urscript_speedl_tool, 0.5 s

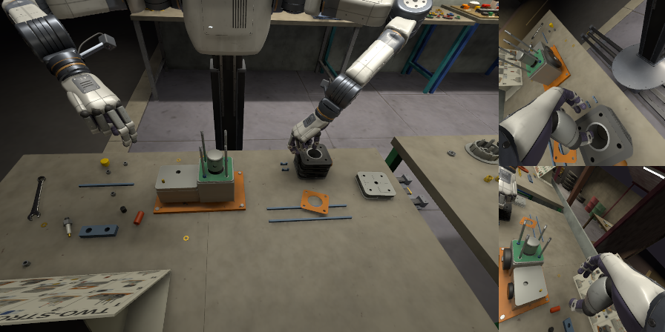R -276 354 425, 13 99 -11, 75 -17 -64, 51, tips 15 13 125, 24 80 126, 6 80 126, -10 40 66, -21 40 60. L 214 519 592, 25 97 2, 96 -25 7, 44, tips 15 -17 124, 23 -76 125, 6 -76 126, -10 -40 66, -22 -39 60. Base. Camera 626, 3 72 69, 100 -5 0

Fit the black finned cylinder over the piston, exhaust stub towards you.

speedl(in_tool([0.000, 0.000, 0.000, 0.00, 0.00, 0.00]), a=5) # right
rq_move(118) # right
set_thumb([0.000, 0.000, 0.000]) # right
set_index([0.000, 0.000, 0.000]) # right
set_middle([0.000, 0.000, 0.000]) # right
set_ring([0.000, 0.000, 0.000]) # right
set_little([0.000, 0.000, 0.000]) # right
speedl(in_tool([-0.001, -0.017, 0.068, 0.00, 0.00, 0.00]), a=5) # left
rq_move(138) # left
set_thumb([0.000, 0.000, 0.000]) # left
set_index([0.000, 0.000, 0.000]) # left
set_middle([0.000, 0.000, 0.000]) # left
set_ring([0.000, 0.000, 0.000]) # left
set_little([0.000, 0.000, 0.000]) # left
set_base([0.000, 0.000, 0.000])
